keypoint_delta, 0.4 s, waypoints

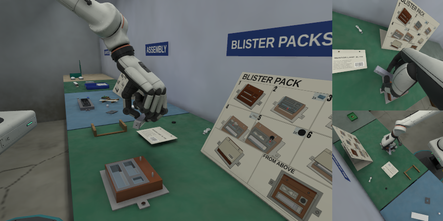R -76 197 602, -20 98 3, 96 21 -20, 5, tips 24 47 155, 25 84 157, 9 62 97, -14 58 87, -30 57 78. Camera 321, 0 26 97, 100 0 0

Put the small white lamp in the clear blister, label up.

R454536404544509480536500499t500502499i500498499m500500500r500500500l500500500
